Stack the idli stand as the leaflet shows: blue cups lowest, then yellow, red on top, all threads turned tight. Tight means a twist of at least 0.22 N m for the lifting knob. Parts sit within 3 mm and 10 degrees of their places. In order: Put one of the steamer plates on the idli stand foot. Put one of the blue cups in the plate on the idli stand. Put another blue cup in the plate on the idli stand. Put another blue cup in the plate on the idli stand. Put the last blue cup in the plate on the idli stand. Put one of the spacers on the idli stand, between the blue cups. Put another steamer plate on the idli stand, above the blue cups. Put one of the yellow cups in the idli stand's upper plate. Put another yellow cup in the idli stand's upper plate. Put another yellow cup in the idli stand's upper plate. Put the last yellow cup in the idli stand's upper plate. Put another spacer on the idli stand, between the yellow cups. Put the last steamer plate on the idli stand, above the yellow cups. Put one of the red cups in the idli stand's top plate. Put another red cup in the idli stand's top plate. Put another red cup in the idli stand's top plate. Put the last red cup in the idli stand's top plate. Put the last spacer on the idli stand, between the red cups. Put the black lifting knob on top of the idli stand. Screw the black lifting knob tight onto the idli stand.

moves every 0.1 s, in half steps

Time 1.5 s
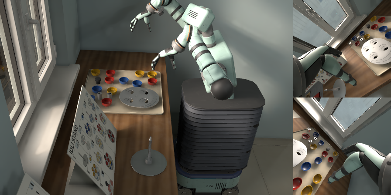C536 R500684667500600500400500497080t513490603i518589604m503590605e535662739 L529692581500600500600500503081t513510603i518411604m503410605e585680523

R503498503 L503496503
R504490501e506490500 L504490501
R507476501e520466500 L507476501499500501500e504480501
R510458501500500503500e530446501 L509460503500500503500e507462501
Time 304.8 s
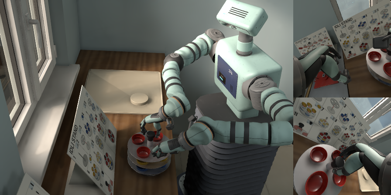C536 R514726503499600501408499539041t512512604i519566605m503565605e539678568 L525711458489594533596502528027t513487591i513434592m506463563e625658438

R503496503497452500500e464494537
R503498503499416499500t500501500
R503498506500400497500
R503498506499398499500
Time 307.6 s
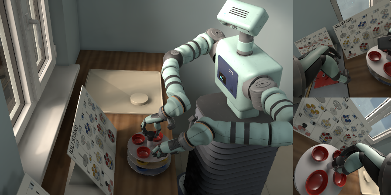C536 R515726502500600500407500536028t512518604i518560605m503560605e537675570 L525711458489594533596502528027t513487591i513434592m506463563e625658438

R501496504499508501500t501503500i499498500m500499500e511494489
R501496504500506500500t501499500i499501500m501500500e511490489
Rt501499500i499502500m500501500
Rt501499500i500502500m500502500
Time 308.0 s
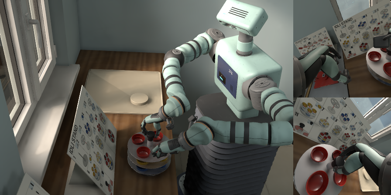C536 R515726502500600500408500539033t513516604i518562605m504561605e539673568 L525711458489594533596502528027t513487591i513434592m506463563e625658438

Rt501498500i500503500m500503500
Rt501496500i500504500m500505500
Rt500496500
Rt500498500
hold
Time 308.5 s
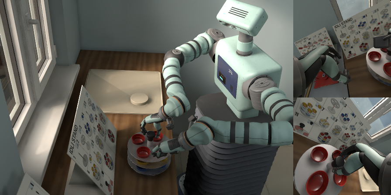C536 R515726502500600500408500539040t513512605i518565605m504566605e539673568 L525711458489594533596502528027t513487591i513434592m506463563e625658438

Re501524499
Re501540499
Re504544499
Re504534499
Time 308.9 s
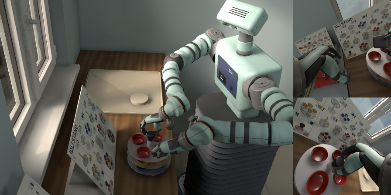C536 R515726502500600500408500539041t513512604i518566605m504566605e539679569 L525711458489594533596502528027t513487591i513434592m506463563e625658438

hold
hold
hold
R501496504500492500500
